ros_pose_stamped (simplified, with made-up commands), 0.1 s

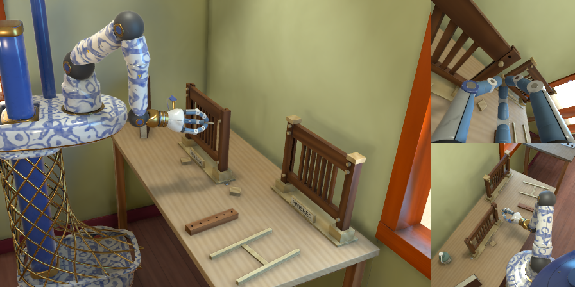R 483 -203 962, 98 3 -20, 9 -94 33, 6, tips 0 -11 146, 11 6 146, -9 5 146. Base. Camera 6 -1686 1635, 30 85 -44, 95 -32 4
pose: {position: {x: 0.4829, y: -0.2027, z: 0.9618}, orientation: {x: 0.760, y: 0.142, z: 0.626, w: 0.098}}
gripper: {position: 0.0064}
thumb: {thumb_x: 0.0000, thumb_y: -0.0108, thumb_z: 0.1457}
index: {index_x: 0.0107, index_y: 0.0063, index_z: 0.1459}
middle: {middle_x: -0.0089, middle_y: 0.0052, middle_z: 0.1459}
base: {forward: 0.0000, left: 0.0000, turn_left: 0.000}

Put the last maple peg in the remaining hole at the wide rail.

pose: {position: {x: 0.4914, y: -0.1967, z: 0.9741}, orientation: {x: 0.718, y: 0.140, z: 0.678, w: 0.064}}
gripper: {position: 0.0000}
thumb: {thumb_x: 0.0000, thumb_y: 0.0042, thumb_z: 0.1369}
index: {index_x: -0.0097, index_y: -0.0051, index_z: 0.1317}
middle: {middle_x: 0.0109, middle_y: -0.0057, middle_z: 0.1320}
base: {forward: 0.0001, left: 0.0000, turn_left: 0.000}
